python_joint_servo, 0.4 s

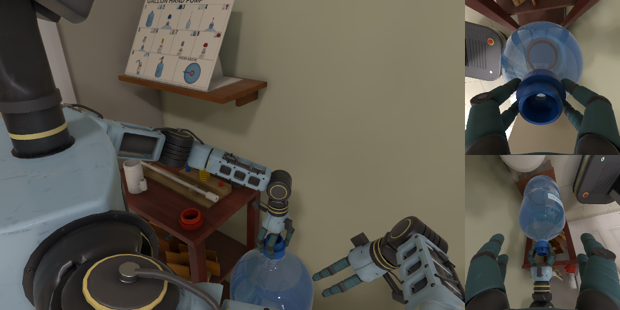R joints 71 40 -86 74 110 -62 -159, 545 -131 894, -2 54 -84, -100 -3 0, 112, tips 19 -66 131, 19 66 131, -19 66 131, -19 -66 131. L joints 65 16 -89 57 72 -72 -123, 542 100 785, 0 0 -100, 98 21 0, 56, tips 19 34 130, 19 -39 131, -19 -37 131, -19 33 131. Torso joints 736. Base. Camera 79 -408 1453, 47 75 -46, 85 -53 -1
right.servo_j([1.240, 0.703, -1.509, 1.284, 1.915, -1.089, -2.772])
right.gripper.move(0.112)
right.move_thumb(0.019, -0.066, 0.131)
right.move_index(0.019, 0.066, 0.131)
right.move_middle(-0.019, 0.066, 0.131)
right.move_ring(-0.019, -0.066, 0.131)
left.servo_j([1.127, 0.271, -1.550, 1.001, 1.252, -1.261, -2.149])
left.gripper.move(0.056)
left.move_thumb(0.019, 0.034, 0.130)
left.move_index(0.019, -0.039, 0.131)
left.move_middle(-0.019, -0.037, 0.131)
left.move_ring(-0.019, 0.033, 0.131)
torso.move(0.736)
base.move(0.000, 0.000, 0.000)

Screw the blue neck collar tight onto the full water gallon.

right.servo_j([1.240, 0.703, -1.509, 1.285, 1.914, -1.089, -2.770])
left.servo_j([1.134, 0.277, -1.565, 1.009, 1.263, -1.256, -2.482])
left.gripper.move(0.041)
left.move_thumb(0.018, 0.013, 0.125)
left.move_index(0.019, -0.005, 0.122)
left.move_middle(-0.019, -0.003, 0.121)
left.move_ring(-0.019, 0.001, 0.120)
